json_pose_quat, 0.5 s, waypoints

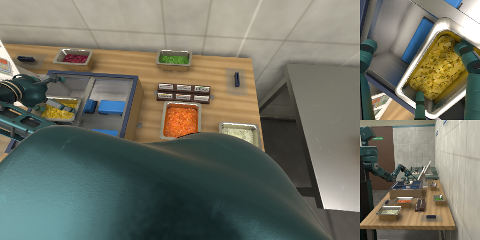R 124 596 126, 27 12 -95, -86 -41 -30, 136, tips 0 -84 153, 62 36 157, -62 36 156. Base. Camera 82 30 645, 35 20 -91, 49 -87 0
{"arm": {"position": [0.124, 0.596, 0.126], "rotation": [0.124, -0.836, 0.527, -0.085], "gripper": 0.136, "thumb": [0.000, -0.084, 0.153], "index": [0.062, 0.036, 0.157], "middle": [-0.062, 0.036, 0.156]}, "base": [0.000, 0.000, 0.000]}

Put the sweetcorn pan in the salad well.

{"arm": {"position": [0.124, 0.595, 0.122], "rotation": [0.123, -0.836, 0.527, -0.085], "gripper": 0.148, "thumb": [0.000, -0.081, 0.153], "index": [0.092, 0.053, 0.137], "middle": [-0.091, 0.052, 0.137]}, "base": [0.000, 0.000, -0.001]}
